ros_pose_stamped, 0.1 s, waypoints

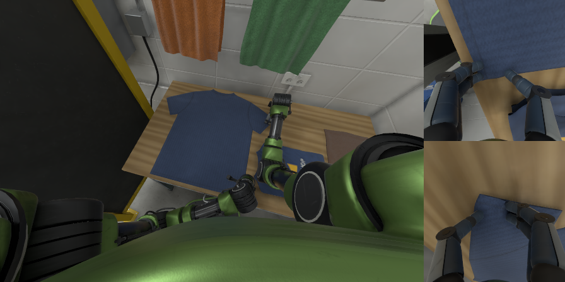R 588 -449 818, 0 0 -100, -79 61 0, 38, tips 0 -28 145, 12 27 146, -12 28 146. L 190 -165 818, 0 0 -100, 78 -62 -1, 36, tips 0 27 146, 12 -26 147, -12 -27 147. Base. Head -8 62. Camera 95 -10 1550, 47 -6 -88, -14 -99 0
right_pose: {position: {x: 0.5884, y: -0.4487, z: 0.8177}, orientation: {x: -0.441, y: 0.897, z: -0.001, w: 0.000}}
right_gripper: {position: 0.0379}
right_thumb: {thumb_x: 0.0000, thumb_y: -0.0276, thumb_z: 0.1452}
right_index: {index_x: 0.0115, index_y: 0.0274, index_z: 0.1462}
right_middle: {middle_x: -0.0115, middle_y: 0.0275, middle_z: 0.1461}
left_pose: {position: {x: 0.1903, y: -0.1655, z: 0.8184}, orientation: {x: -0.901, y: -0.434, z: 0.001, w: 0.003}}
left_gripper: {position: 0.0361}
left_thumb: {thumb_x: 0.0000, thumb_y: 0.0267, thumb_z: 0.1460}
left_index: {index_x: 0.0115, index_y: -0.0265, index_z: 0.1467}
left_middle: {middle_x: -0.0115, middle_y: -0.0265, middle_z: 0.1465}
base: {forward: 0.0000, left: 0.0000, turn_left: 0.000}
head: {pan: -0.138, tilt: 1.081}

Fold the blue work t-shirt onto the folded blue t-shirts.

right_pose: {position: {x: 0.5884, y: -0.4489, z: 0.8147}, orientation: {x: -0.436, y: 0.900, z: -0.001, w: 0.002}}
right_gripper: {position: 0.0322}
right_thumb: {thumb_x: 0.0000, thumb_y: -0.0243, thumb_z: 0.1453}
right_index: {index_x: 0.0115, index_y: 0.0243, index_z: 0.1462}
right_middle: {middle_x: -0.0115, middle_y: 0.0242, middle_z: 0.1461}
left_pose: {position: {x: 0.1924, y: -0.1670, z: 0.8165}, orientation: {x: -0.903, y: -0.430, z: -0.002, w: 0.002}}
left_gripper: {position: 0.0285}
left_thumb: {thumb_x: 0.0000, thumb_y: 0.0216, thumb_z: 0.1460}
left_index: {index_x: 0.0115, index_y: -0.0225, index_z: 0.1468}
left_middle: {middle_x: -0.0115, middle_y: -0.0224, middle_z: 0.1466}
base: {forward: 0.0000, left: -0.0001, turn_left: 0.000}
head: {pan: -0.140, tilt: 1.080}
